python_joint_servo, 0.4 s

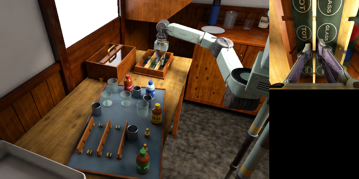R joints 67 99 -82 76 -83 100 -92, 750 -288 38, 0 0 -100, 98 21 0, 18. Torso joints 586. Base. Camera 251 775 665, 45 -67 -59, -83 -55 -1
arm.servo_j([1.174, 1.734, -1.432, 1.318, -1.440, 1.742, -1.611])
arm.gripper.move(0.018)
torso.move(0.586)
base.move(0.000, 0.000, 0.000)

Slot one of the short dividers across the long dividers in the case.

arm.servo_j([1.144, 1.803, -1.396, 1.273, -1.392, 1.807, -1.564])
arm.gripper.move(0.024)
